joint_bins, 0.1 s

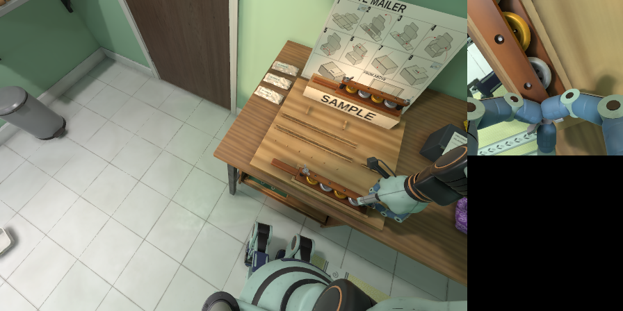R joints 23 -2 140 8 32 39, 244 -112 74, -1 0 -100, 37 -93 0, 7, tips 0 -10 131, 9 -1 132, -12 9 132. Torso joints 169. Base. Camera 37 228 615, 39 12 -91, 29 -96 0

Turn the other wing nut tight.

128 128 128 128 128 169 0 128 128 128 128 128 128 128 128 128 128 128 128 128
